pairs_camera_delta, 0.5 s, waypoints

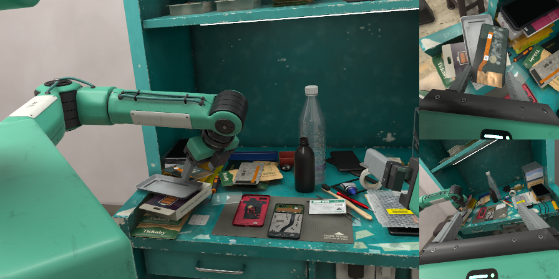R 244 32 481, 3 -20 98, 99 16 0, 110. L -24 73 1011, -30 61 74, 80 -26 54, 68. Camera 516, -9 -94 -32

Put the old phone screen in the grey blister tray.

R: position x=+0 y=+0 z=+1 | L: position x=-34 y=+10 z=+37 rotation rx=+0.0 ry=-19.5 rz=-5.4 grip=-10
